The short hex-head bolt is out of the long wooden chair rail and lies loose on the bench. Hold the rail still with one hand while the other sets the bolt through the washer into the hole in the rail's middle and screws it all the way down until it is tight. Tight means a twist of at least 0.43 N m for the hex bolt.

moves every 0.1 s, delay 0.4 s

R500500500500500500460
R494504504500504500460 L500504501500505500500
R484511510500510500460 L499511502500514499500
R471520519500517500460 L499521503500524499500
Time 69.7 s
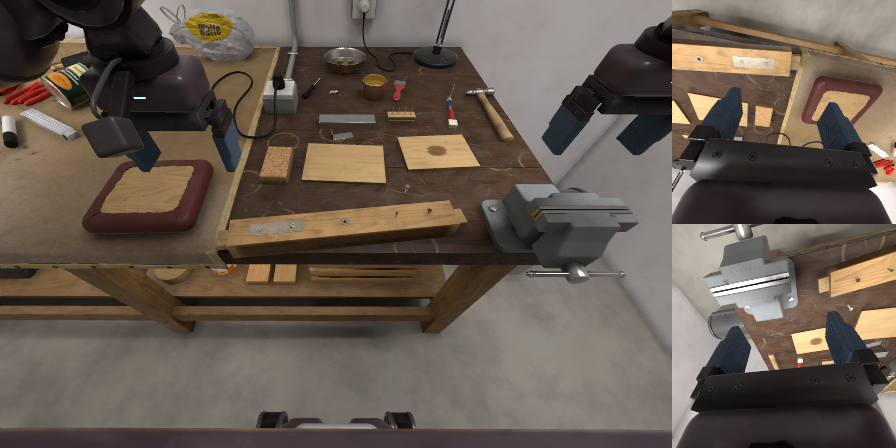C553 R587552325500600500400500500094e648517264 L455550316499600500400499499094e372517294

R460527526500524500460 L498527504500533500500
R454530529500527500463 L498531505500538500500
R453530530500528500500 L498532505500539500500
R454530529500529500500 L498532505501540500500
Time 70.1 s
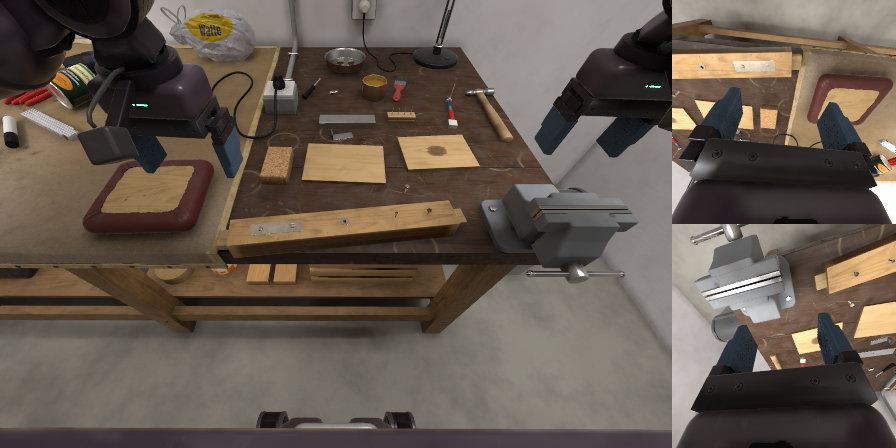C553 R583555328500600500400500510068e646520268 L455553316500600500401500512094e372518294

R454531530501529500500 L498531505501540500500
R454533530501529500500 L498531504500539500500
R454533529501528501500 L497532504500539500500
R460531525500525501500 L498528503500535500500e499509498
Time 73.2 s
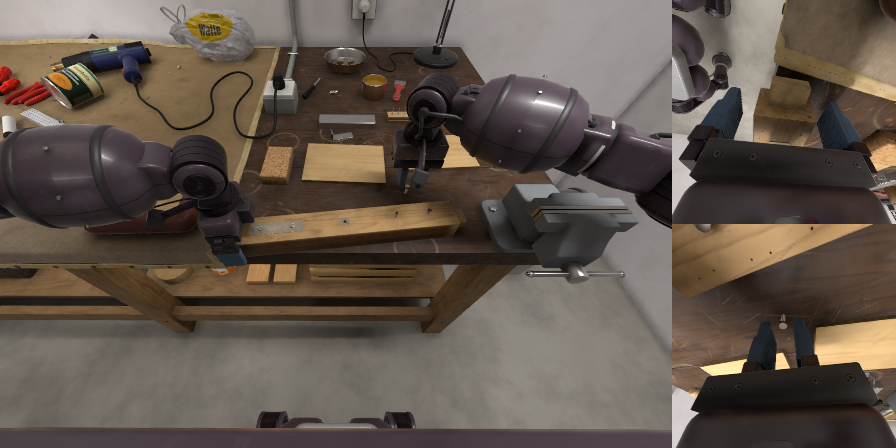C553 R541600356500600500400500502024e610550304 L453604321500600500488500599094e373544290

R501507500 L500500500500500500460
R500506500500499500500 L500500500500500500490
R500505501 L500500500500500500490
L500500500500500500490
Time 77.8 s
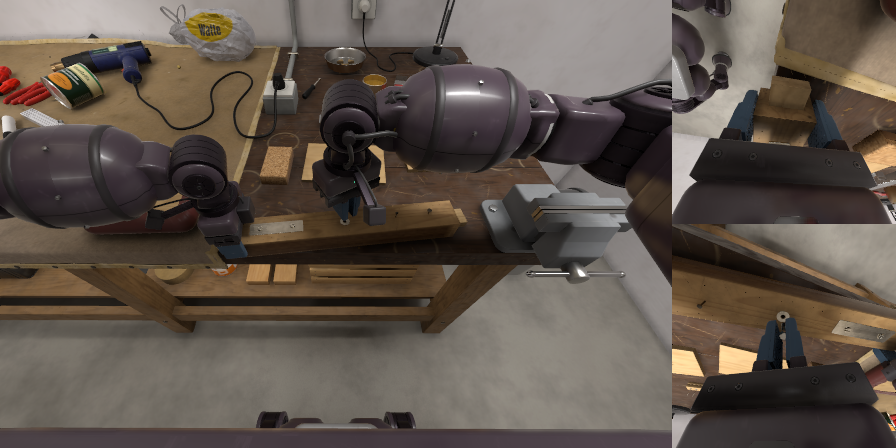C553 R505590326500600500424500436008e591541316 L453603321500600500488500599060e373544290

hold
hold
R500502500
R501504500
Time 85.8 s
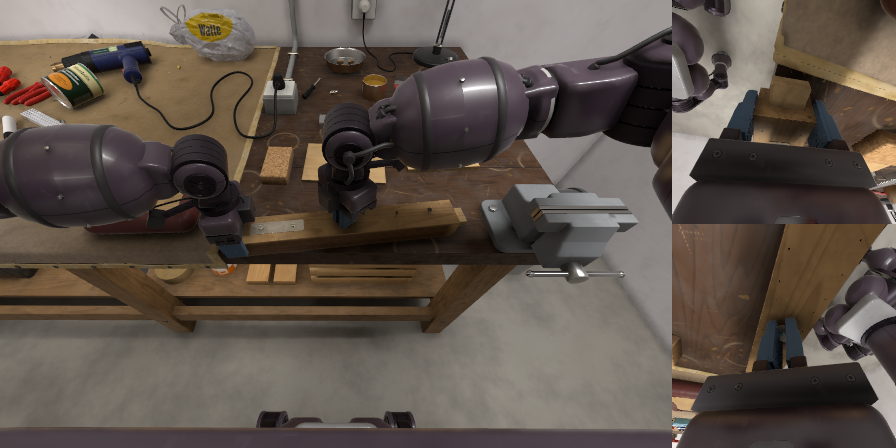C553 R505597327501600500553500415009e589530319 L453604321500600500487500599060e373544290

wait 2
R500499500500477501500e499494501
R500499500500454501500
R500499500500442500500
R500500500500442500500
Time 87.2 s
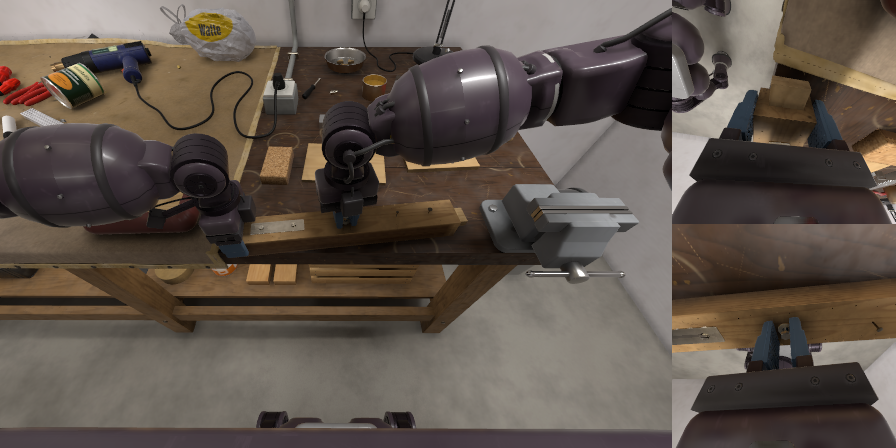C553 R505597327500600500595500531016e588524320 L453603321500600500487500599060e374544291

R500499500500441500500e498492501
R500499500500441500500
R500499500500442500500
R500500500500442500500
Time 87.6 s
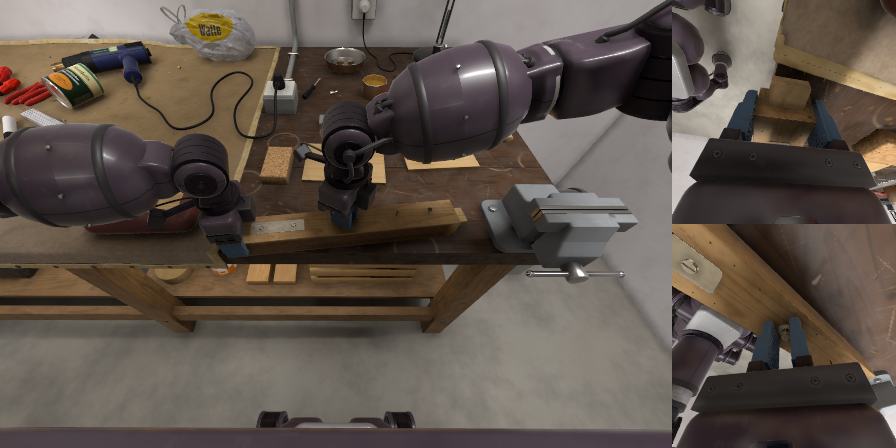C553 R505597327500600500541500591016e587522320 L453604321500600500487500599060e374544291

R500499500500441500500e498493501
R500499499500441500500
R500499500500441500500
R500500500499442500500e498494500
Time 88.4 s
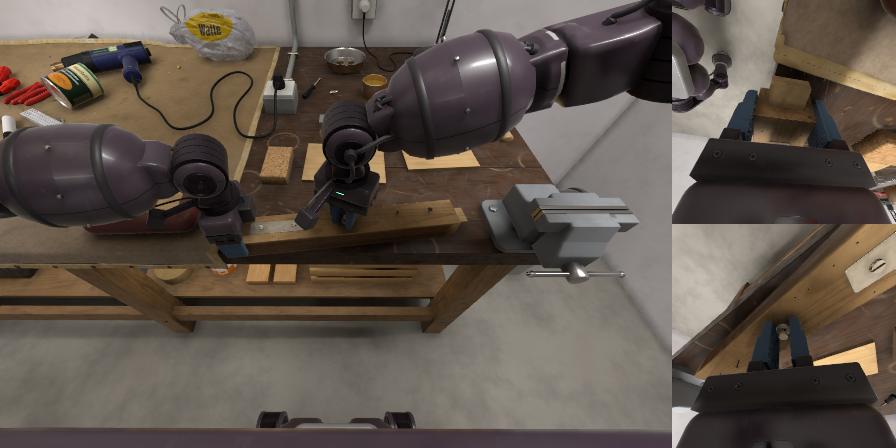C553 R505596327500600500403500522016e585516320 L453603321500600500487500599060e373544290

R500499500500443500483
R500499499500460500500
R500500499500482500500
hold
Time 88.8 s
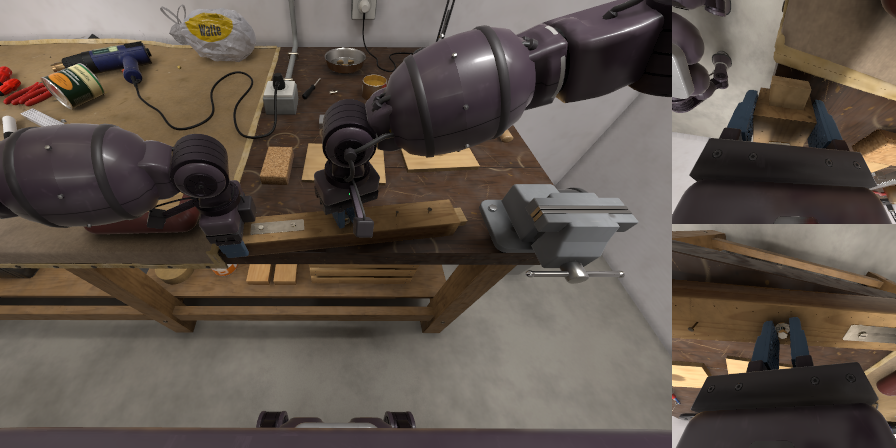C553 R505596327500600500412500452016e585515321 L453604321500600500487500599060e373544290

R500500499500502500500
R500500499500519500500
R500500499500541500500
R500500499500555500500e501503500
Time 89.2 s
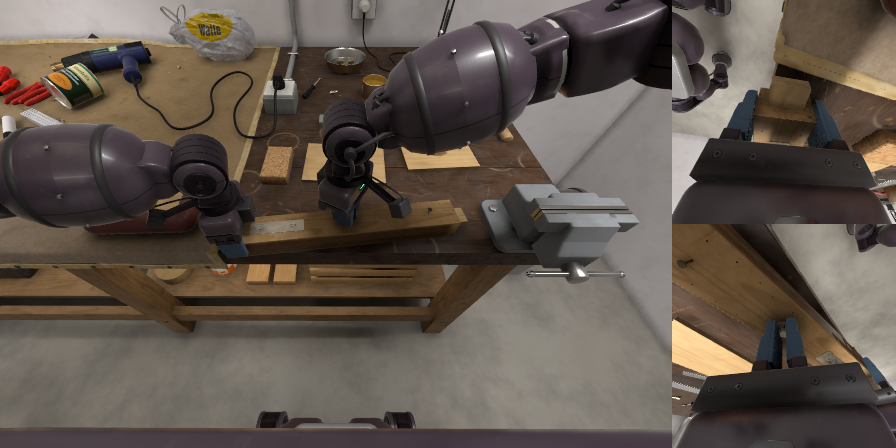C553 R505596327500600500452500412009e584514321 L453603321500600500487500599060e373544290

R500500499500559500500
R499500499500560500500
R499500499500560500500
R499500499500560501500e501503499
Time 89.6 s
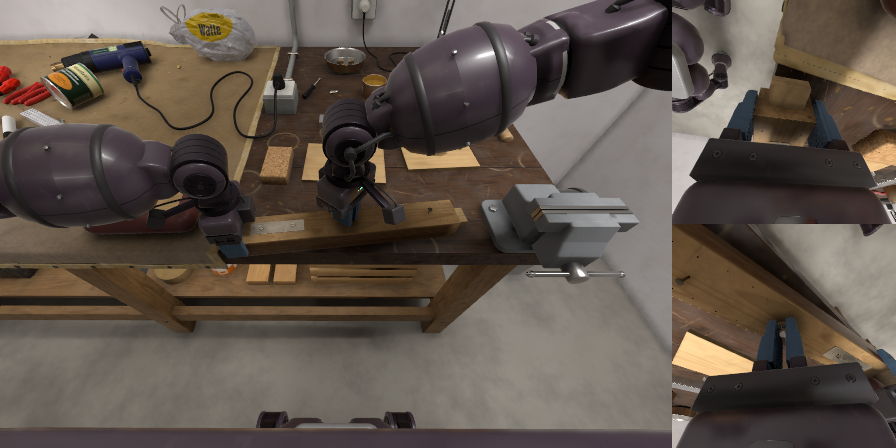C553 R505596327500600501431501428008e585514320 L453603321500600500487500599060e373544290

R499500499500560501500
R499500499500559500500
R499501499500559500500
R499501499500560500500
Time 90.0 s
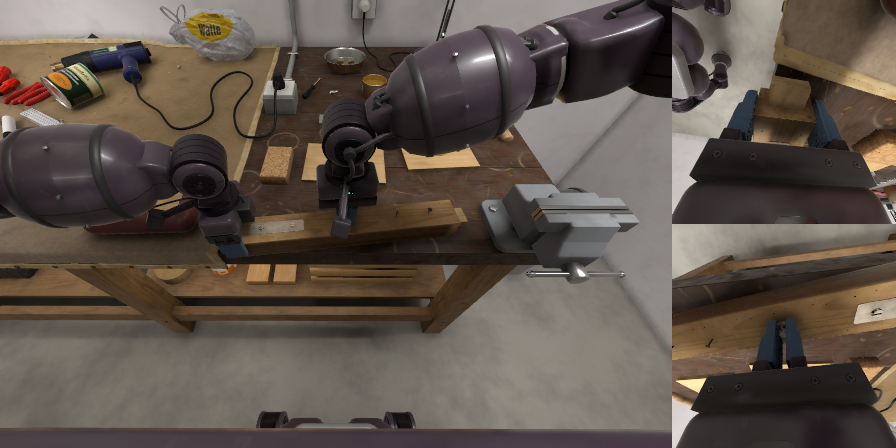C553 R505596327501600500400501502008e585516320 L453603321500600500487500599060e373544290

R499500499500560501500e501504500
R499500499501560501500
R499500500501559500500
R499500500500560500500
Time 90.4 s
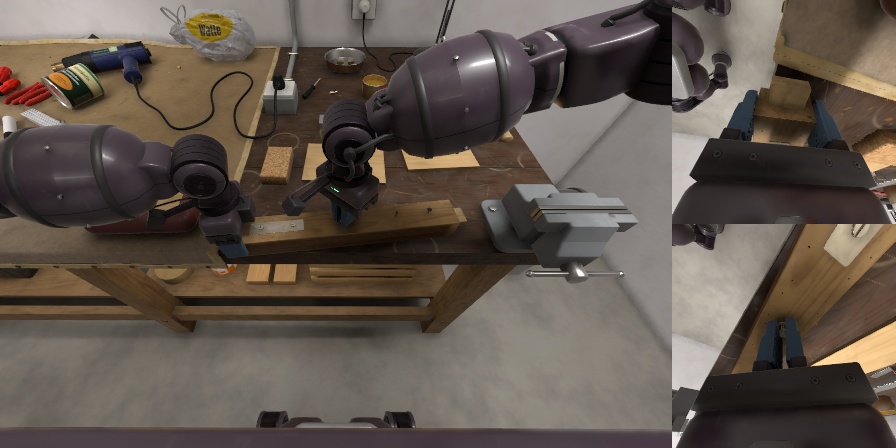C553 R505596328501600500442500581008e586519320 L453604321500600500487500599060e373544290

R499500500500560500500
R499500500501560500500e501505500
R499500500501559500500
R499500500500559500500
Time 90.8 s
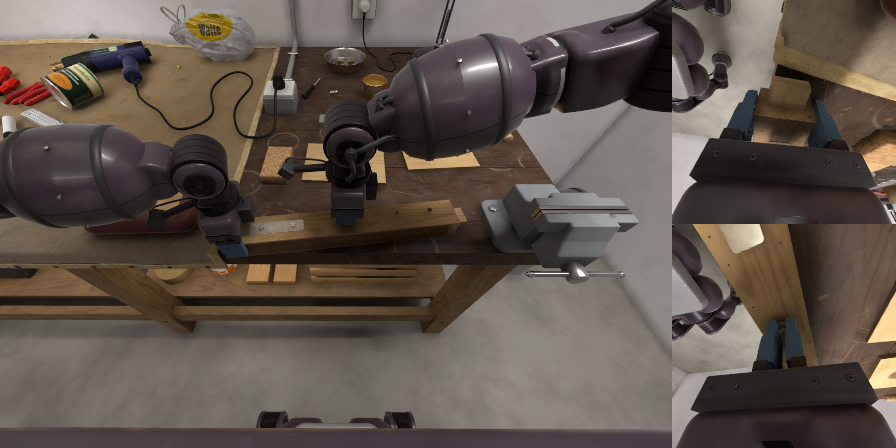C553 R505596327501600500521500598008e587521320 L453604321500600500487500599060e373544290

R499500500500559500500
R499500500500560500500e501505499
R500501500501559500500
R500501501501559500500
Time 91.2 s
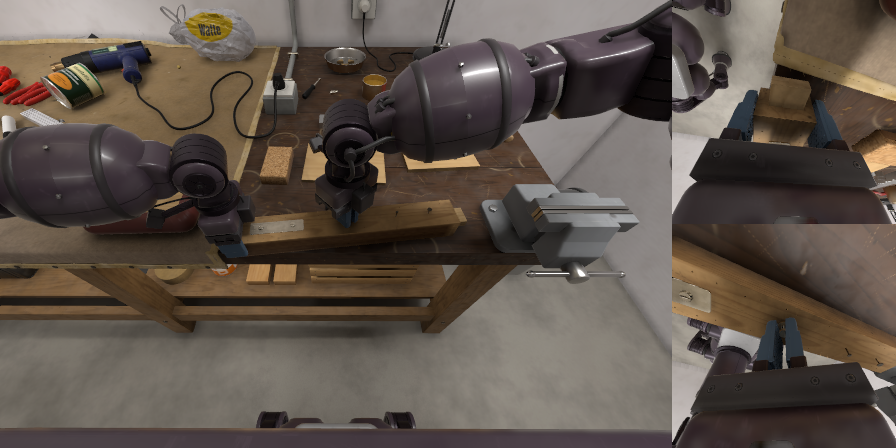C553 R505596327500600500581500559008e588522320 L453603321500600500487500599060e373544290

R500501500500559500500
R500501500500559500510e501507499
R500500500500544500508
R500500500500522500500
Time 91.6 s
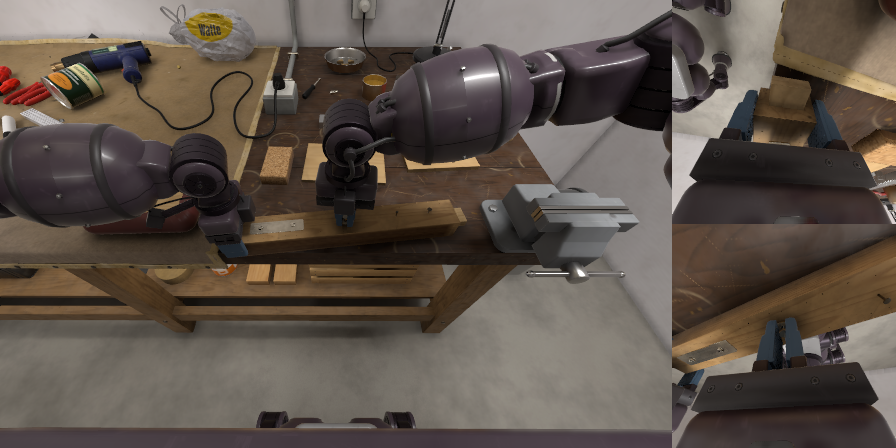C553 R505596327500600501595500469008e589526319 L453603321500600500487500599060e373544290

hold
hold
hold
hold
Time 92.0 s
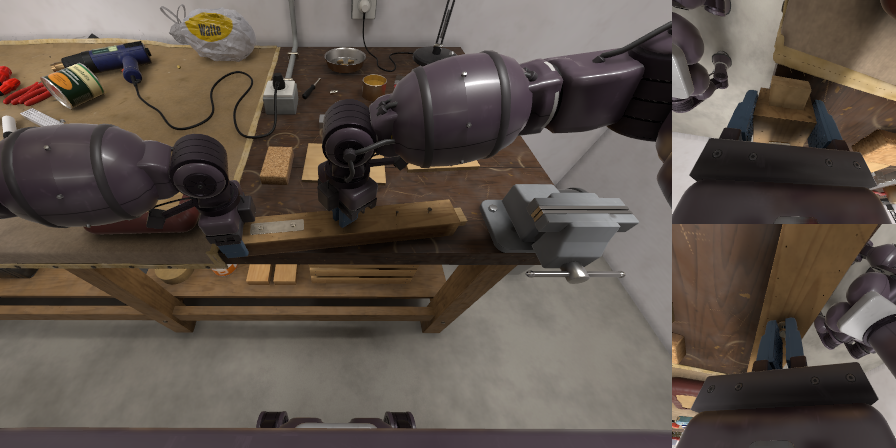C553 R505596327500600500556500417008e589528319 L453603321500600500487500599060e373544290

hold
hold
hold
R500500500500477500500
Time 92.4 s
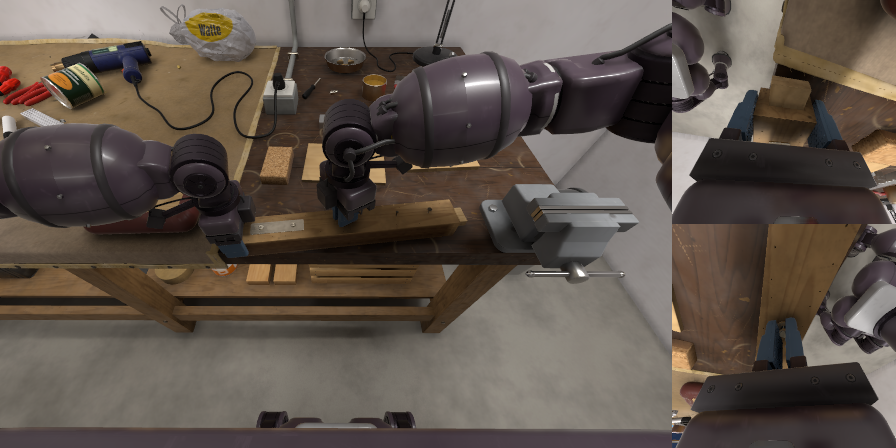C553 R505596327500600500552500414011e589528319 L453604321500600500487500599060e373544290

R500500500500454500500
R500500500500442500500e498491502
R500500500500442500500
R500499500500441500500
R501499499500441500500
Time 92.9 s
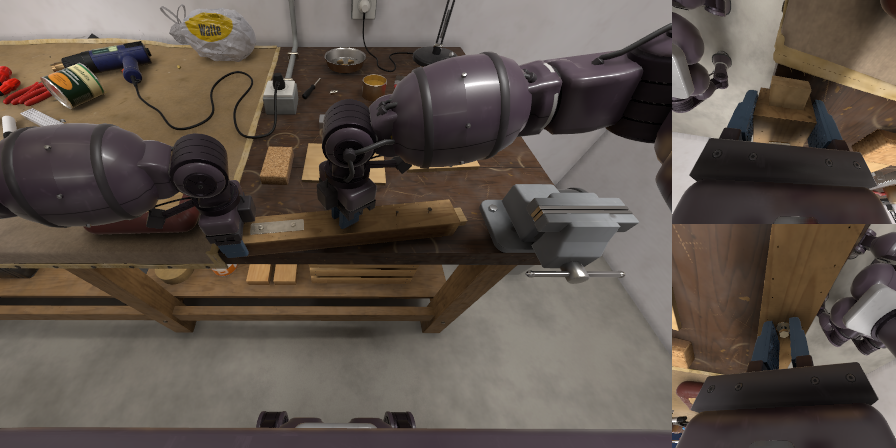C553 R505596327500600500568500427016e589527319 L453603321500600500487500599060e373544290

R500499500500441500500e498491501
R500500500500442500500
R500500500500442500500
R501501499500441500500e498494501
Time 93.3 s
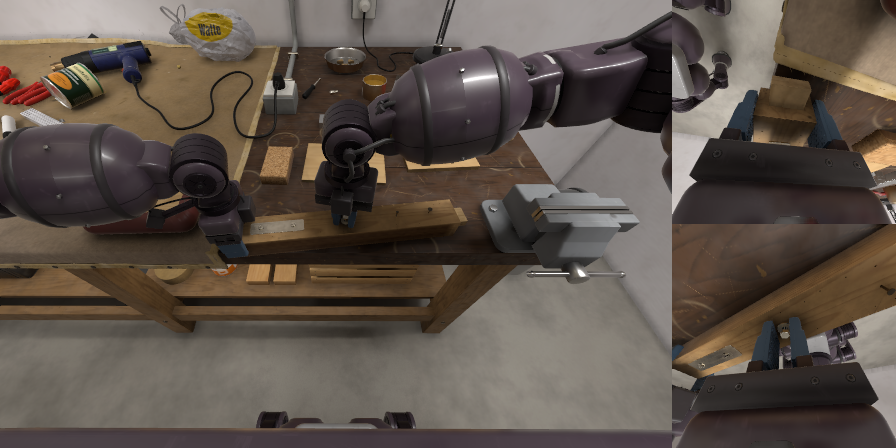C553 R505596327500600500599500490016e588525319 L453603321500600500487500599060e373544290

R500500500500441500500
R500499500500441500500
R500500500500442500500e498494500
R500500500500442500500
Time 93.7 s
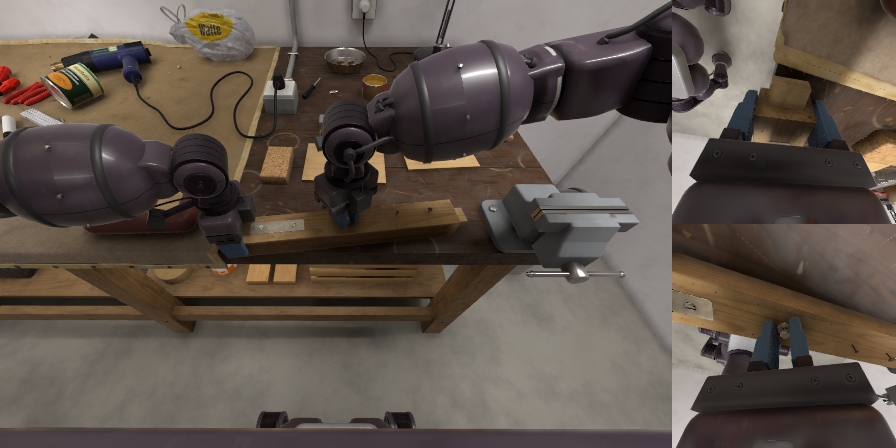C553 R505596327500600500575500567016e587522320 L453603321500600500487500599060e374544290

R500500500500441500500
R500500500499441500500
R500500500500441500500e498493501
R500499500500441500500
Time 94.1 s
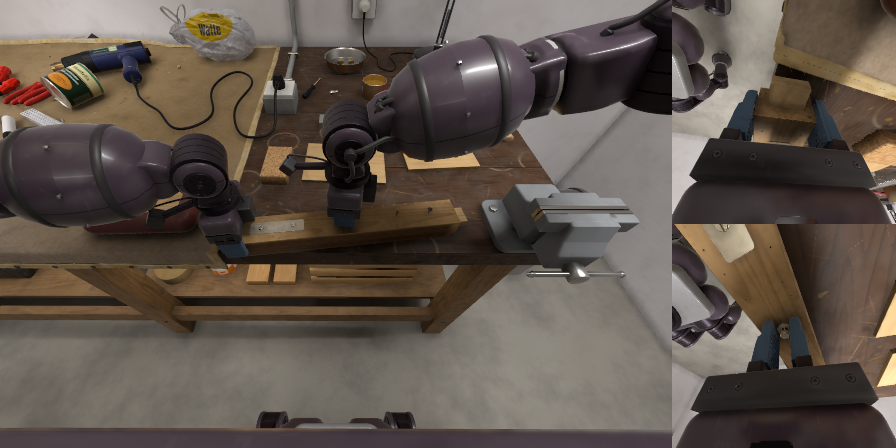C553 R505596327500600501501499600016e587520320 L453603321500600500487500599060e373544290

R500499499500441500500
R500500500500442500500
R500500500500442500500e497494500
R500500500500441500500
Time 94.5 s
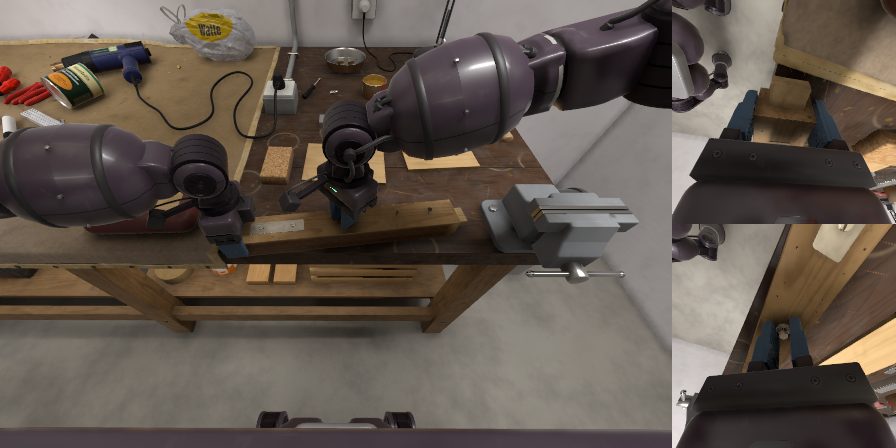C553 R505596327500600500427500568016e586518320 L453604321500600500487500599060e373544290

R500499500500441500500
R500501499500441500500
R500500500500443500483e497495501
R500499500500460500500
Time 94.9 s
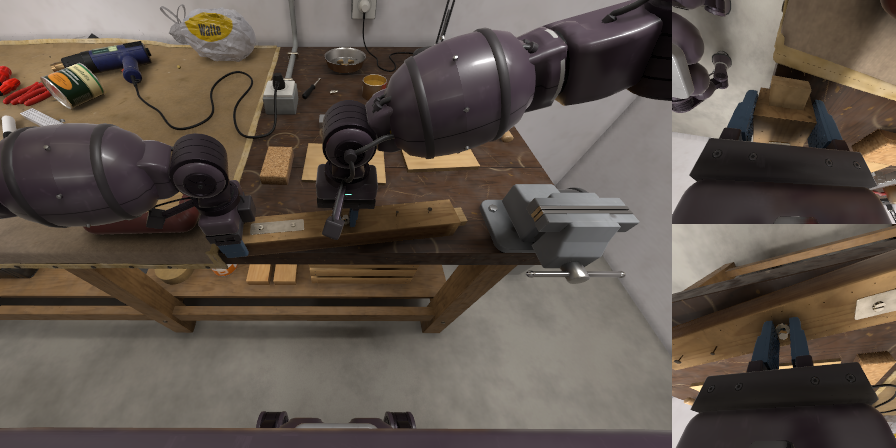C553 R505596327500600500402500482016e585515320 L453604321500600500487500599060e374544290

R500499500500482500500
hold
hold
hold
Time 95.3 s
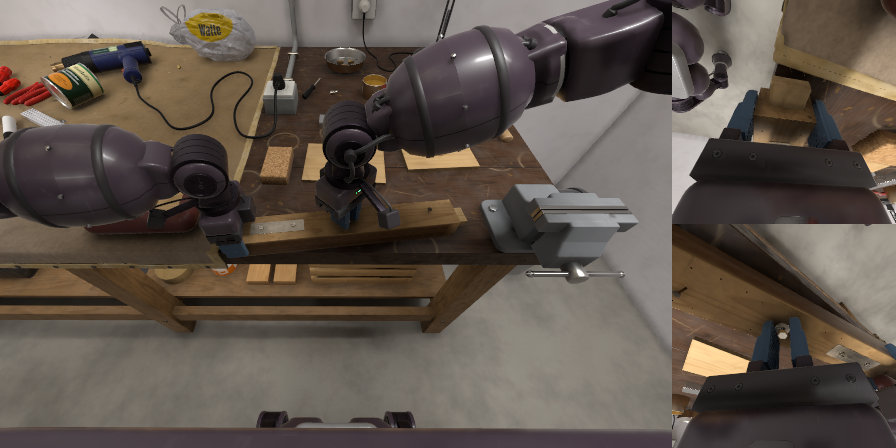C553 R505596327500600500445500416016e584514321 L453604321500600500487500599060e373544290

R500500499500502500500
R500500499500519500500
R500500499500541500500
R500500499500555500500
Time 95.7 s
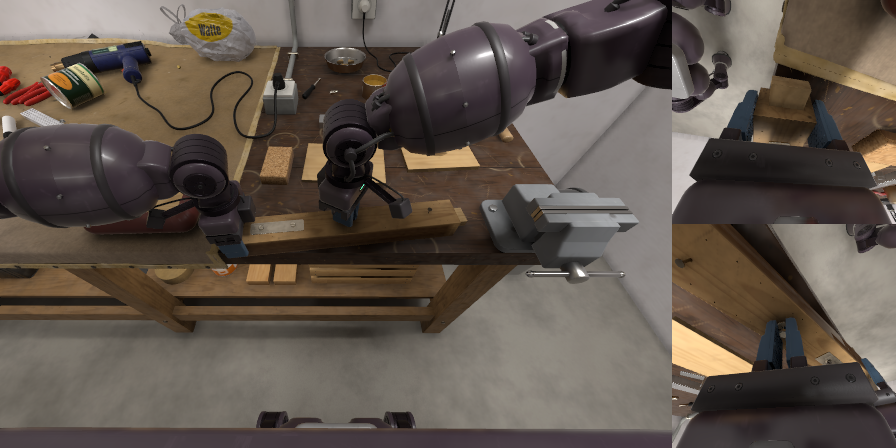C553 R505596327500600500452500412008e584514321 L453604321500600500487500599060e373544290

R500500499500559500500
R500500499500559500500e500502500
R499500499500559500500
R499500499500559500500
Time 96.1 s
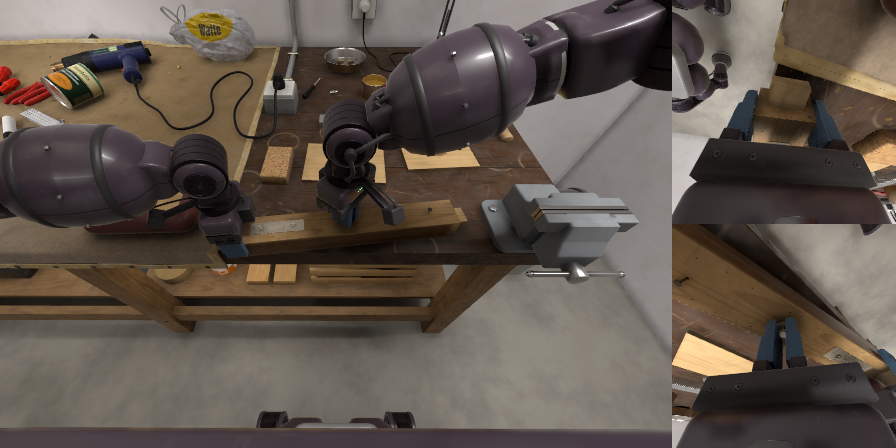C553 R505596327500600501424500435008e585515320 L453604321500600500487500599060e373544290

R499500499500560500500
R499500499500560501500
R499500499500560501500e501503500
R499500499500559500500
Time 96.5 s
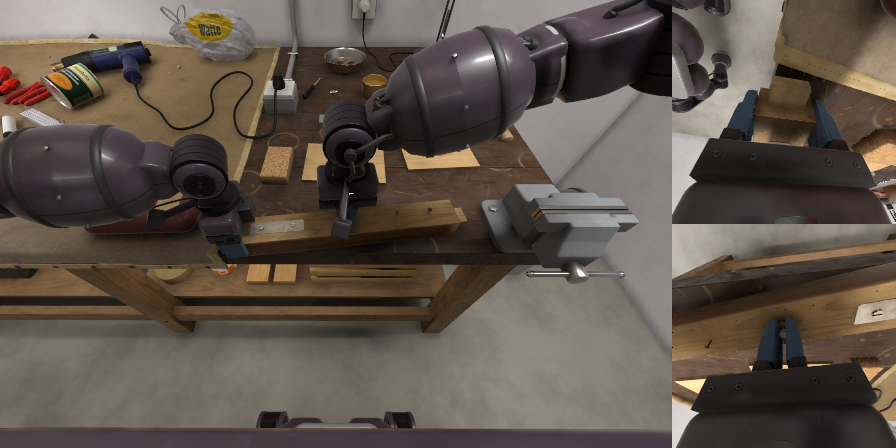C553 R505596328500600501400500502008e585516320 L453603321500600500487500599060e373544290

R499500499500559500500
R499500499500559501500
R499500499500560501500
R499500500500560500500e500504499
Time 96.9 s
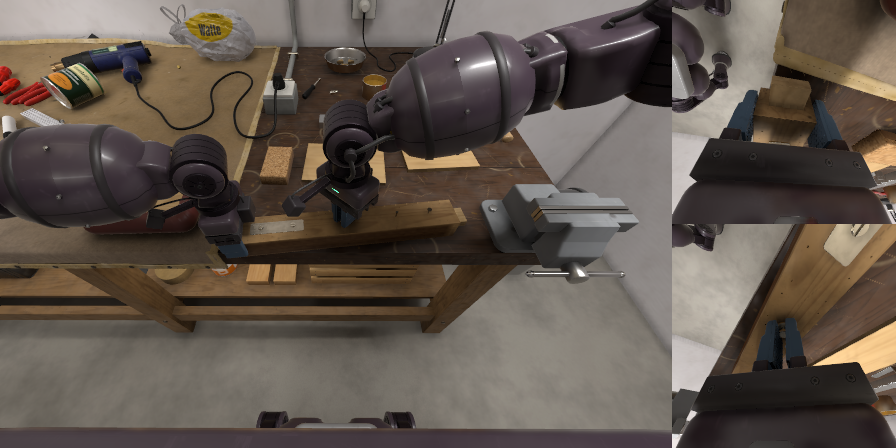C553 R505596327500600500434500576008e586518320 L453603321500600500487500599060e373544290

R499500500500559500500
R499500500501559500500
R499500500500560500500
R499500500500559500500
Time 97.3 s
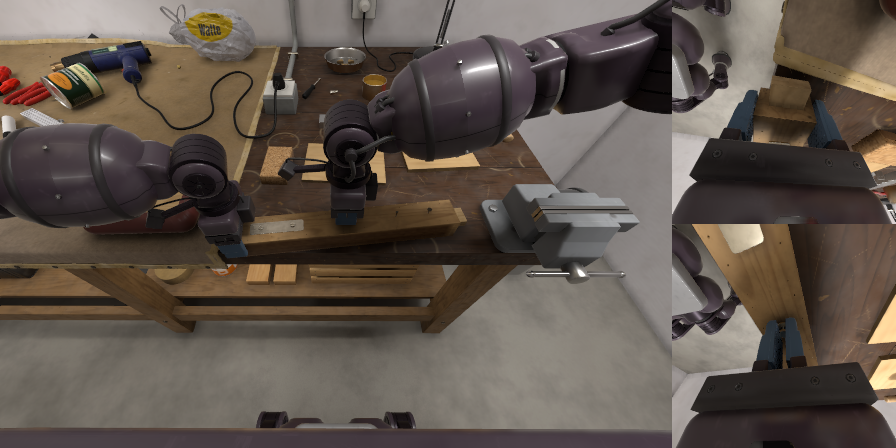C553 R505596327500600500522500598008e587521320 L453603321500600500487500599060e373544290

R499500500500559500500e501505500
R499500500501559500500
R500500500500559500500
R500500500500559500500
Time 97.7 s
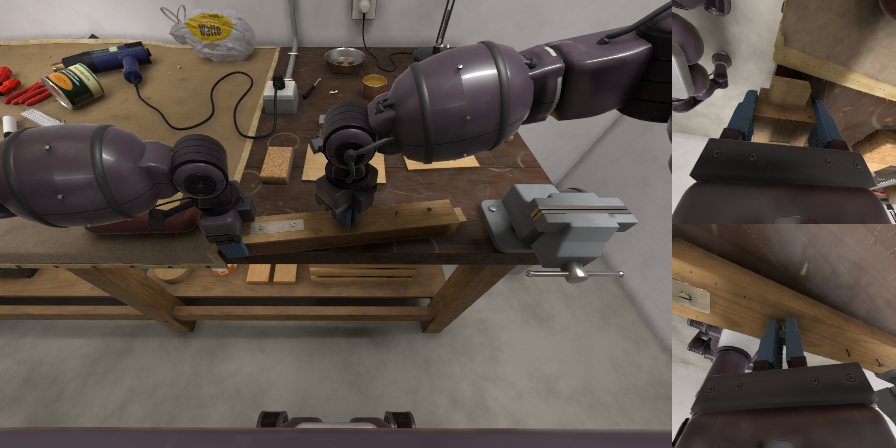C553 R505596327500600500581500558008e588523320 L453604321500600500487500599060e373544290

R500500500500559500500
R500500500500558499510e500506499
R500500500500544500508
R500500500500522500500
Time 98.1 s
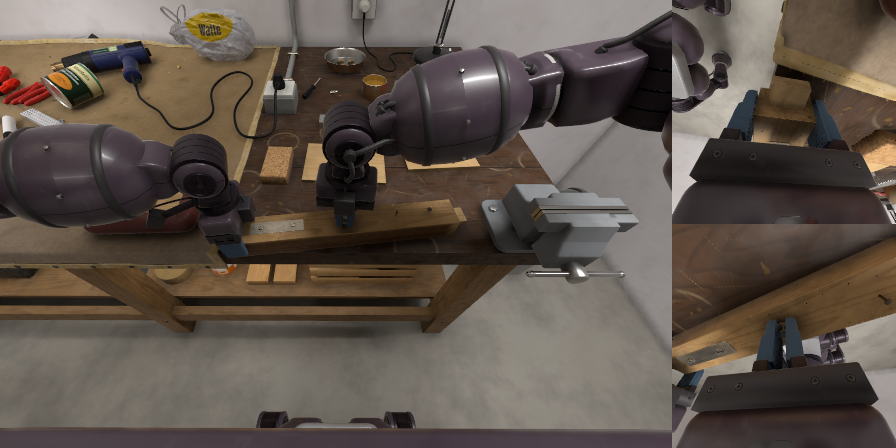C553 R505596327500600500598500479008e588525319 L453604321500600500487500599060e373544290

R500500500500506500500
R500500500
hold
hold
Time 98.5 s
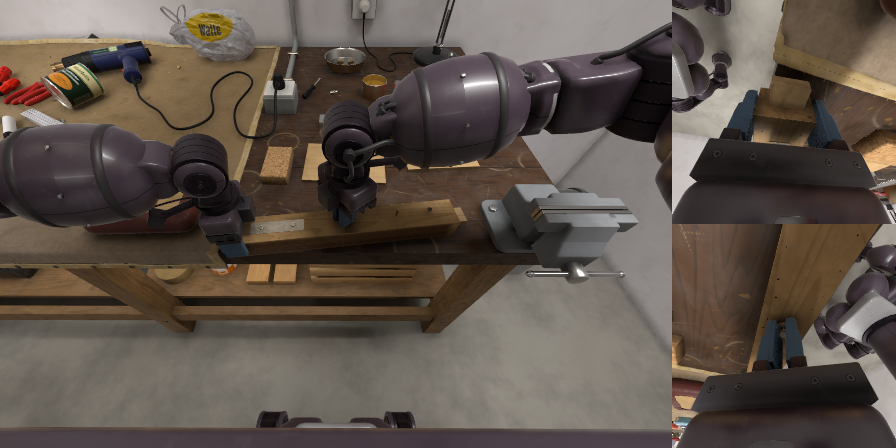C553 R505596327500600500556500417008e589528319 L453604321500600500487500599060e374544290

hold
R500500500500477500500
R500500500500454500500
R500500500500442500500e498490502
R500500500500442500500
